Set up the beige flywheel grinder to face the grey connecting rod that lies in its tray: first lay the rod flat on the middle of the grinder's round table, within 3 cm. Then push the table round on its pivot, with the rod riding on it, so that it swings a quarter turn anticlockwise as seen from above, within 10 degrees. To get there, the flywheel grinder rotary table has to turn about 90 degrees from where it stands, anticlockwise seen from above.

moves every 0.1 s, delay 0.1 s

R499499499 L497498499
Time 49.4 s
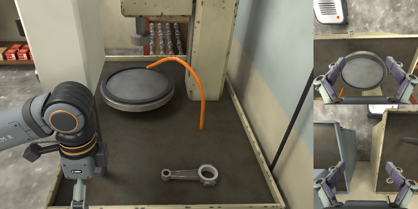C537 R469621332500600500499500600106e391586331 L428625510500600500499500600106e357527513

R499502499 L497500499e500503500
R499508499e501508500 L497506499e500509500
R499516499e501516500 L498515499e500517500
R499524499e501523500 L498523499e496532499
R499531499e500527500 L498530499e487559496
R499531499e500527500 L499530499e487559496
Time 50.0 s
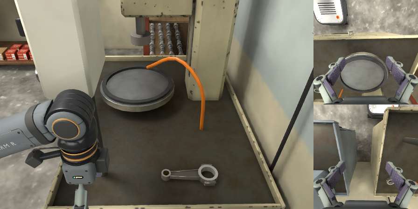C537 R469627332500600500499500600106e391594331 L428631510500600500499500600106e355538513

R498529499e500527500 L498529499e492548497
R499527499e500527500 L498527499e497537498
R499527499e501527500 L498526499e499532499
R499527499e501527500 L498525499e500529500
R499523499e502526501 L498521499e506510503
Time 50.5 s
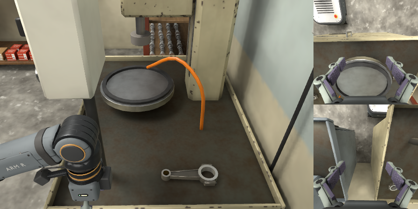C537 R469639332500600500499500600106e391603331 L428643510500600500499500600106e353553512

R499516499e502522500 L498515499e514490504
Le512487503
hold
hold
hold
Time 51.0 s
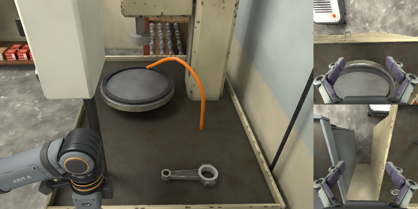C537 R469646332500600500499500600106e391612331 L428650510500600500499500600106e357553513

hold
R499500500
L500497496500501499460e497505500
L505495487499503497460e492517498
L512492476497506495460e489528496
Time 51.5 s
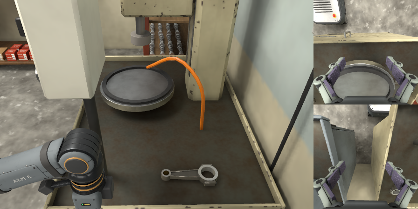C537 R469646332500600500499500600106e391611331 L428650509500600500499500600106e356554513

L518490466496509492500e489539495
L524489457495511490460e490547490
L530490449493513487464
L533491444492513486500
L535493441492514485500
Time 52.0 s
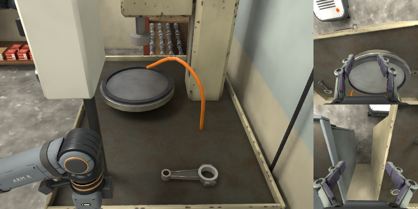C537 R469646332500600500499500600106e391611331 L437646495511599493513506599057e352568510

L535495439492514484500
L535497439492514484500
L535498439492513484500
L535501439492513484500
L534503440492513484500
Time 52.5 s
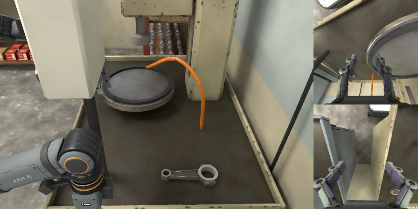C537 R469646332500600500499500600106e391611331 L452645469529593476535513593051e355596495

L534505440492512485500
L534506440493512485500
L533508440494511486500
L533509440494511486500
L532509441495511486500
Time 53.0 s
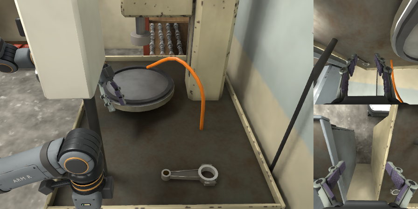C537 R469646332500600500499500600106e391611331 L468647443542581460555513583051e363614469

L532509441495511487500
L531509441496510487500
L530509443496510488500
L527508447497509489500
L523507454498507490500
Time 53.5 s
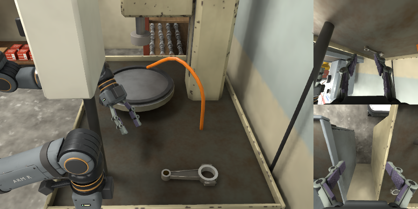C537 R469646332500600500499500600106e391611331 L482651417549569446570506572051e373618446

L518506463498505492500
L512505474499504494500
L506503486
hold
hold
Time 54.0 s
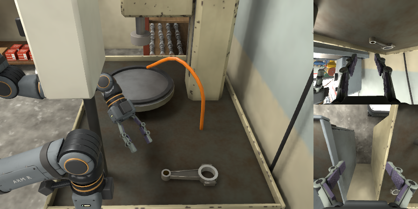C537 R469646332500600500499500600106e391611331 L490654401551562440576500565051e379616436

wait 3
L498499501
hold
hold
L499499501
L499499501
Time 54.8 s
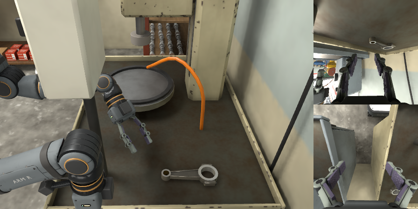C537 R469646332500600500499500600106e391611331 L490654402551562440576500565051e379616436

hold
L499499500
L503504495
L509511488
L518520479
L524527473
L525529470
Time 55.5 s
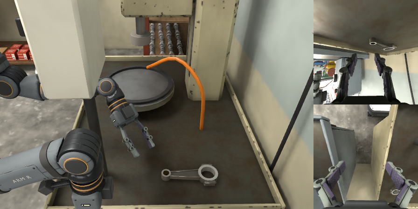C537 R469646332500600500499500600106e391611331 L493658398551562440576500565051e383615434

L524528471
L519523476
L515518481
L508510489
L503504495
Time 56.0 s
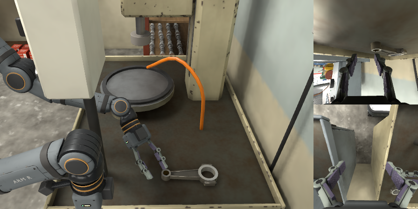C537 R469646332500600500499500600106e391611331 L503670386551562440576500565051e398605429

hold
hold
hold
hold
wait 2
L498497500
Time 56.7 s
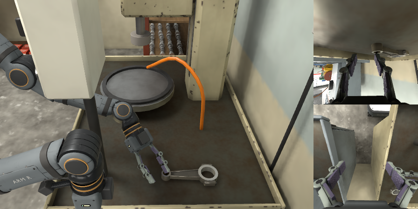C537 R469646332500600500499500600106e391611331 L504671385551562440576500565051e401602429

hold
hold
hold
L498501500
L498504500
L498505500
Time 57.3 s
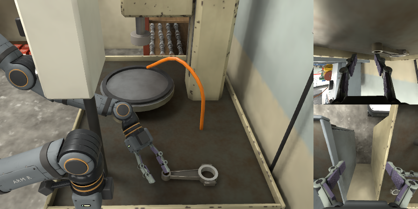C537 R469646332500600500499500600106e391611331 L504671385551562440576500565051e401602428

L498504502
L496503505500500500500
L492503510
L488503517
L484503522
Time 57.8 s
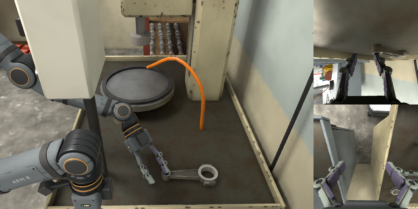C537 R469646332500600500499500600106e391611331 L504672387552561440576499565051e399604430

L481503527
L479503530
L477503534
L476503536
L476503538
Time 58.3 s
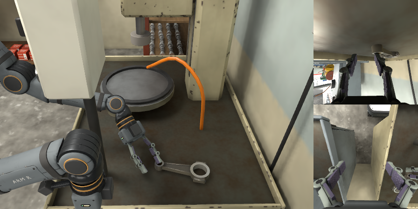C537 R469646332500600500499500600106e391611331 L497672397552561440576498565051e390611434

L475503538
L476503537
L476503536
L478503534
L480503530
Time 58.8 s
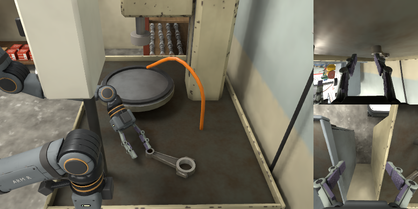C537 R469646332500600500499500600106e391611331 L488672413552561440576499565051e379616444

L484503525
L487503519
L491503512
hold
hold
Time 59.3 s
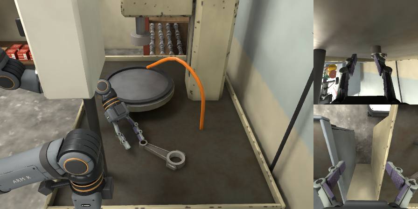C537 R469646332500600500499500600106e391611331 L482672423552561440576499565051e373617451

hold
R499499500 L497494501500500502491
L499486501501499502500
L508483499503497504500
L517487496507495507500
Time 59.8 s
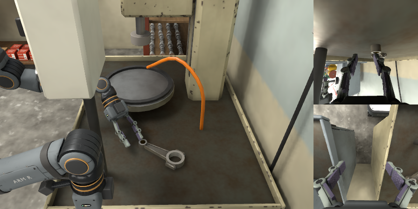C537 R469646332500600500499500600106e391611331 L482670424552562441576499565042e373617451

L525493493509492510500
L528497492511490512500
L529498492512488513500
L528498492512487513500
L526498492511486512500
